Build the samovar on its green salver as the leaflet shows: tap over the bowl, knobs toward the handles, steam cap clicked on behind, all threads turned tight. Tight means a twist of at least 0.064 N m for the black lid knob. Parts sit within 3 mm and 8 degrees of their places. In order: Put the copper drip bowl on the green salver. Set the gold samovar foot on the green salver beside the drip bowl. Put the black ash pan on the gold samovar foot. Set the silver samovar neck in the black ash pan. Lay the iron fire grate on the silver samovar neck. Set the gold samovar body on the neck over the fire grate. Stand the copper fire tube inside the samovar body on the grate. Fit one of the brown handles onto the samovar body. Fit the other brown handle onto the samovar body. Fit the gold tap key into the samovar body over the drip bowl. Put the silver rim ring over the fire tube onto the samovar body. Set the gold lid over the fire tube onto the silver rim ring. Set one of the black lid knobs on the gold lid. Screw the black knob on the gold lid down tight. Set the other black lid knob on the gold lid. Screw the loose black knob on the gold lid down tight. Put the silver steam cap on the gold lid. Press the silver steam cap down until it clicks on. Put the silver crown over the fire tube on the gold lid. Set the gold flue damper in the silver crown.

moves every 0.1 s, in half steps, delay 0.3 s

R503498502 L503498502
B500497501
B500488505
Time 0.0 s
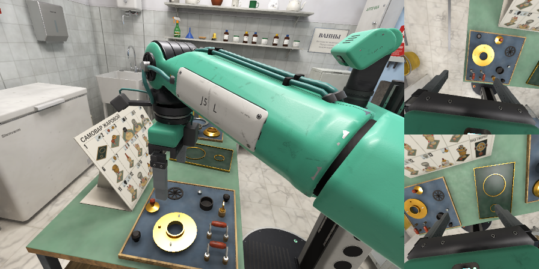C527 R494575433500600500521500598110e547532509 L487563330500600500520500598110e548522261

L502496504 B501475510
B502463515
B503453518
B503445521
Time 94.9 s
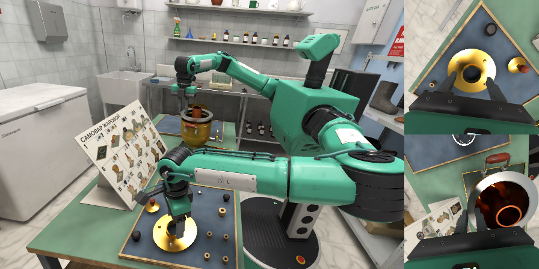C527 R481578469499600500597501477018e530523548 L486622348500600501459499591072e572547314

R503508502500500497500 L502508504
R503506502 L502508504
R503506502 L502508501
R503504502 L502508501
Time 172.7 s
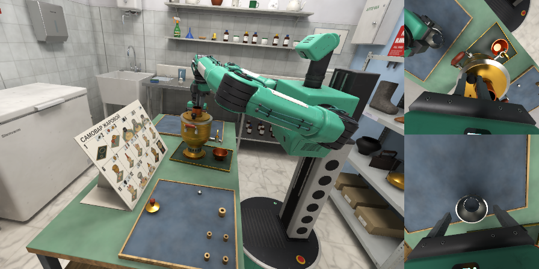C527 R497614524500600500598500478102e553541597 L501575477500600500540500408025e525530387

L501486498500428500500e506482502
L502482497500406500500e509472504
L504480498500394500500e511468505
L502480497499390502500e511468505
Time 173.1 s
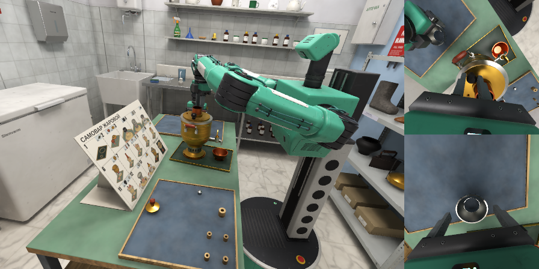C527 R497614524500600500598500478102e553541597 L501574477500600500553500415027e526529387

L501480498499388502500e513468507
L501480498500388500500e513468507
L502482497500390500500e514468505
L502486497502390501500e514470505
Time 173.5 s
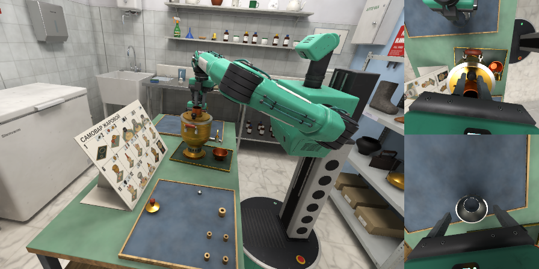C527 R497614524500600500598500478102e553541597 L501570477500600500596500472027e528522388

L502492497500388500500e514472508
L502496497500388500500e514472508
L501498498500390500500
L502498497500390500500e516472509
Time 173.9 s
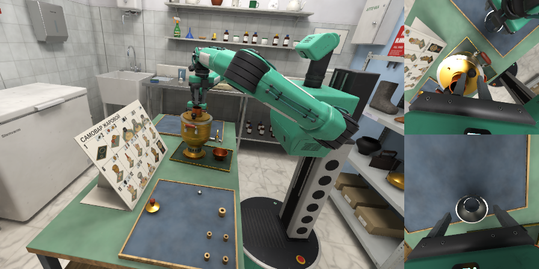C527 R497614524500600500598500478102e552541597 L501567477500600500591500542027e531514389

L502498497502390501500
L504498498500390503500e518468513
L502500497500390500500
L501504498500388500500e519470518
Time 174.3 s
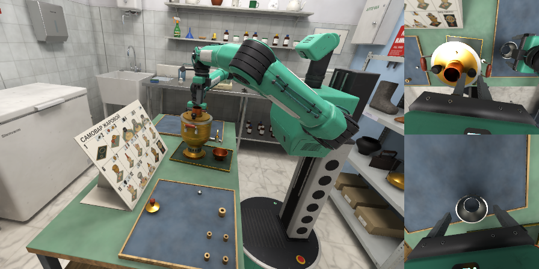C527 R497614524500600500598500478102e553541597 L501567477501600499523500597027e535508390

L501512498500388500500
L503518500500390500500e519474521
L502524497502390501500e518474523
L502524497500390503500e520474524
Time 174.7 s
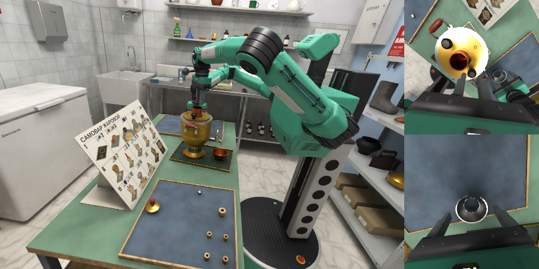C527 R497614524500600500598500478102e553541597 L501567477501600500454500589027e539501392

L502520497500406500500e515480523
L504514498500432500500
L501508498502460501500
L502502497502482501500
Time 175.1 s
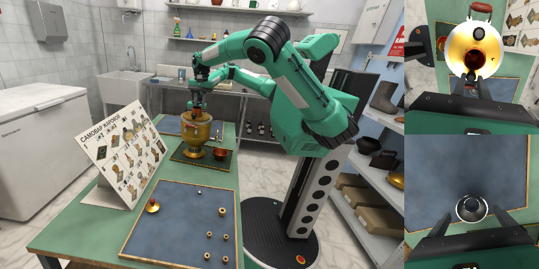C527 R497614524500600500598500478102e553541597 L501572477500600500404500527027e544495397

L502500497500496500500
hold
hold
hold
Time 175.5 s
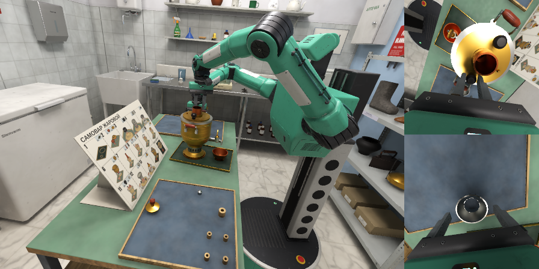C527 R497614524500600500598500478102e552541597 L501575477500600501401500484027e546492399

L501498498500500500494
hold
hold
hold
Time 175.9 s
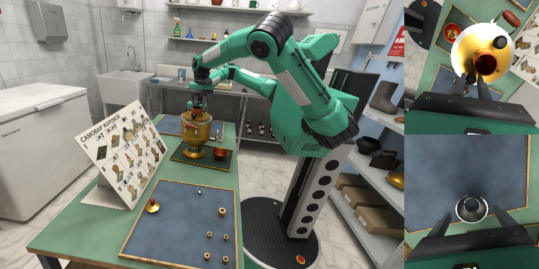C527 R497614524500600500598500478102e552541597 L501575477500600500401500483027e546492399

L502498497500510500496
L504498498500548500500
L504498498500584500500e474530481
L502498497500602500500
L502498497500606500500e472538480
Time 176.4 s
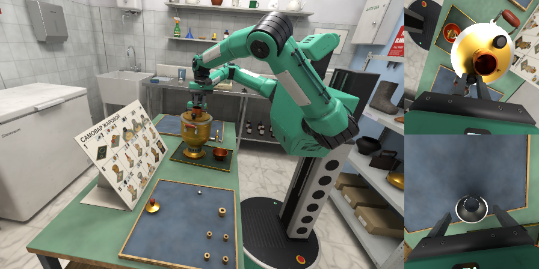C527 R497614524500600500598500478102e552541597 L501575477500600500401500486024e546493399

L501498498500606500500
L501498498500606500500e474538484
L501498498500606500500
L503498500500606500500e477536488
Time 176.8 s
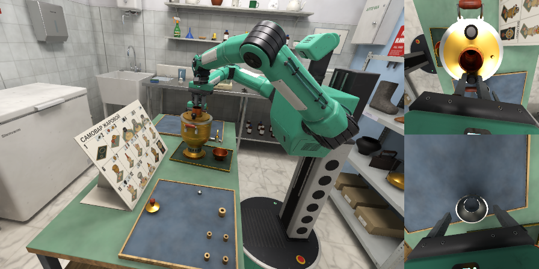C527 R497614524500600500598500478102e552541597 L501575477500600500414500551024e540499395

L503498500500604500500
L503498500500604500500e480536493
L503500500500606500500
L503498500500606500500e482534494
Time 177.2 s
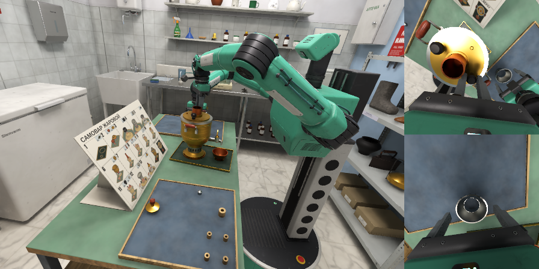C527 R497614524500600500598500478102e553541597 L501575477499600500475500597024e536506391

L503498500500606500500
L503500500500606500500e485530497
L503500500500606500500
L503500500500606500500
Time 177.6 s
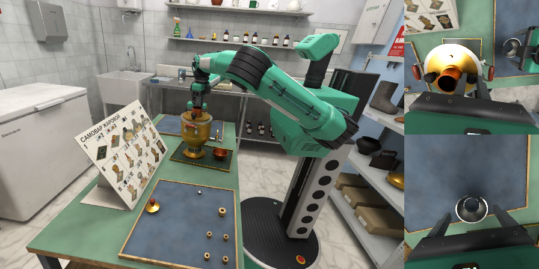C527 R497614524500600500598500478102e553541597 L501575477499600500549500587024e532513389

L504500498500606500500e487532498
L504500498500606500500
L504500498499606502500e490524500
L504500498500596500500
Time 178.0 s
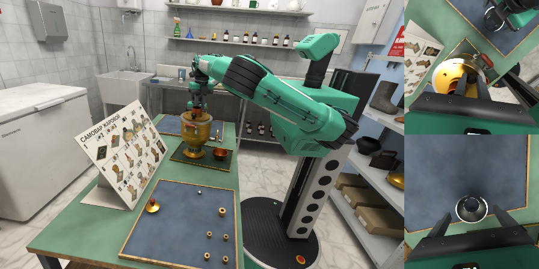C527 R497614524500600500598500478102e553541597 L501575477500600501596500528024e529520388

L504498498500558500500
hold
hold
L503498500502500501510
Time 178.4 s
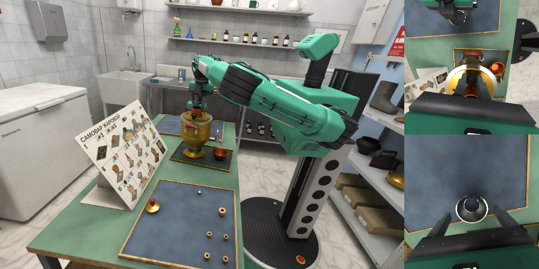C527 R497614524500600500598500478102e553541597 L501575477500600501589501455024e527525387

L503498500502500501507
L502500497500500500500
L501500496500480500500
L501498496500452500500e505488504
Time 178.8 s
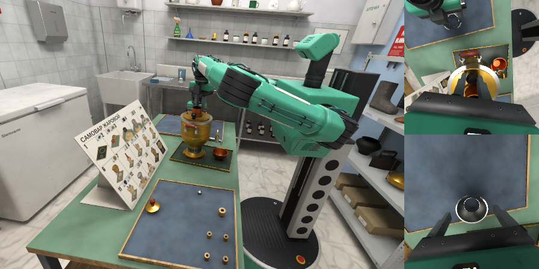C527 R497614524500600500598500478102e553541597 L501575477499600501585501447034e527526387

L501496496498422499500
L502496497498398499500e508476506
L501498498500402500500
L501498498502424501500
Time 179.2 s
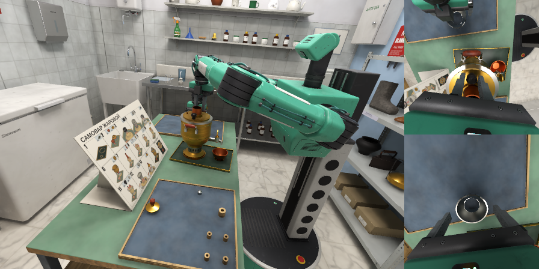C527 R497614524500600500598500478102e553541597 L501575477499600501592501461031e527525387

L502498497500454500500e505490504
hold
L501498498500496500500
L501498498
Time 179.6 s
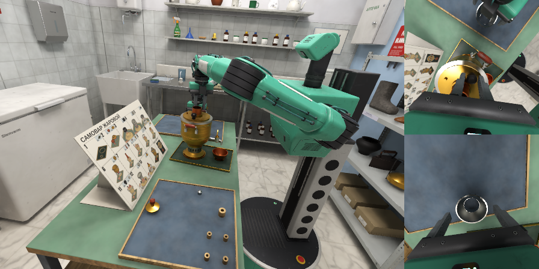C527 R497614524500600500598500478102e553541597 L501575477500600500597500525031e529520388

L502498497500500500490
hold
hold
L504500498500528500500
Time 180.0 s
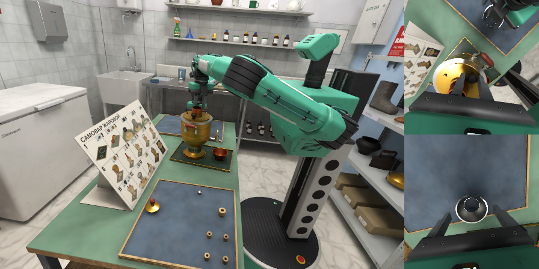C527 R497614524500600500598500478102e553541597 L501575477500600500594500534031e529519388

L504502498500572500496e491522499
L504504498500588500500
L502504497500576500500
L502504497500556500500
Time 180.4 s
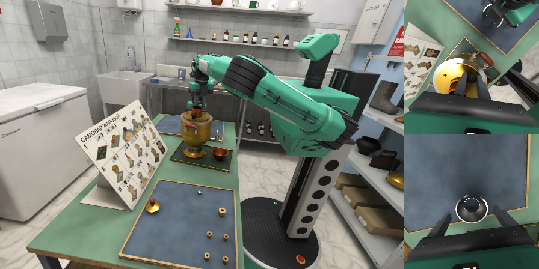C527 R497614524500600500598500478102e553541597 L501575477500600500596500527024e529520388

L502504497500540500500e494512501
L502504497500530500500
L502504497500524500500
L502504497500516500500
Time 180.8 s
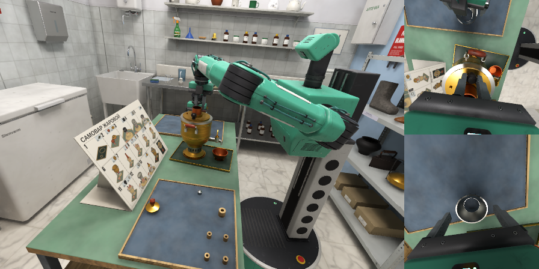C527 R497614524500600500598500478102e553541597 L501575477499600500597501474024e527524387

hold
hold
L502500497
L502498497
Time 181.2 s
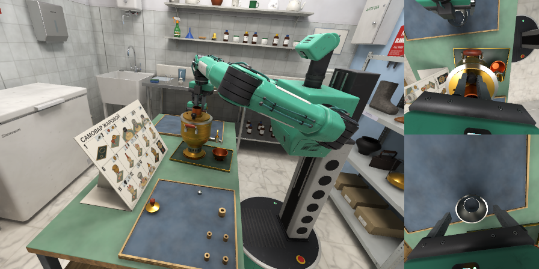C527 R497614524500600500598500478102e552541597 L501575477499600500591501458024e527525387

L504496498500498500500
L505496496500496500500
hold
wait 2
L501498498500500500510
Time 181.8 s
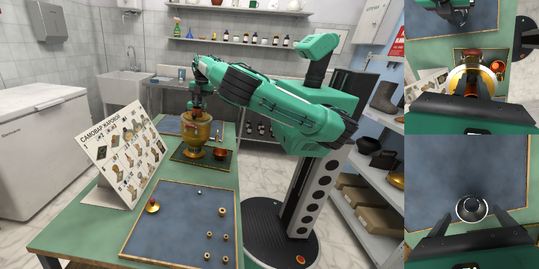C527 R497614524500600500598500478102e552541597 L501575477499600500591501458024e527525387

L501498498500500500508
hold
L504498498
L504488498
L502472497
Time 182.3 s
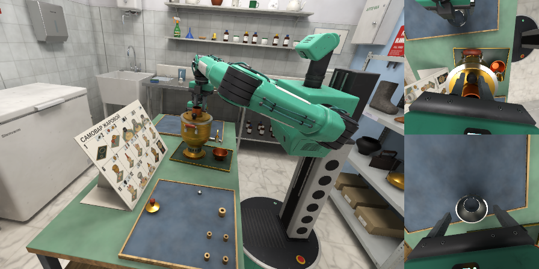C527 R497614524500600500598500478102e553541597 L501575477499600500591501458032e527525387

L501446491500502500500e510476500
L504422478500506500500e516466492
L504422454500512500500e519470470
L506450423500522500500
L507486401500528500500
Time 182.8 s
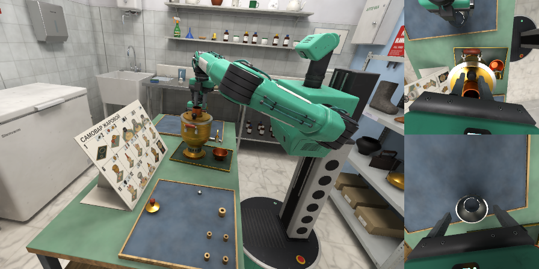C527 R497614524500600500598500478102e553541597 L501569476500600500591501458032e528522387

L507518391500530500500
L509536388500532500500e522538400
L510544387500532500500e530540401
L511544385498532499500e535546400
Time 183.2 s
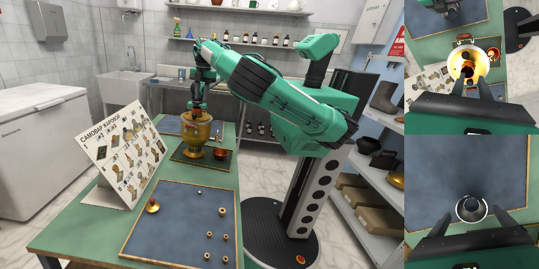C527 R497614524500600500598500478102e552541597 L502559462499600501584501445032e532519375

L510544384498534499500e540550403
L508546383500534500500e548550406
L508546383500532500500e554548411
L509544388498532499500e556542422
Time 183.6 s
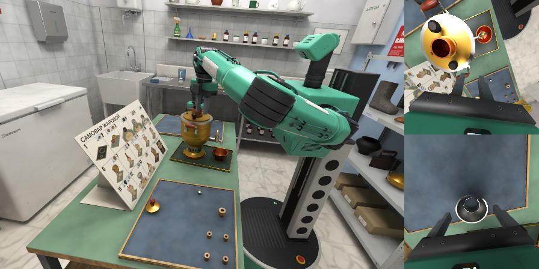C527 R497614524500600500598500478102e553541597 L503567438499600501569501427032e538528353

L509542398498530499500e556536432
L508544410500528500500e551538443
L507550419500524500500
L506560430499520502500
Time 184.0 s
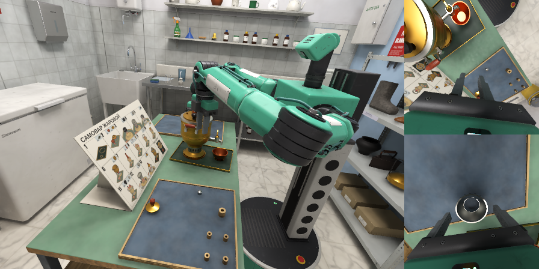C527 R497614524500600500598500478102e553541597 L504577414500600501549501413032e550538333

L506572443497516500500
L505580459498512499500
L503584475500508500500
L502582487e507528493
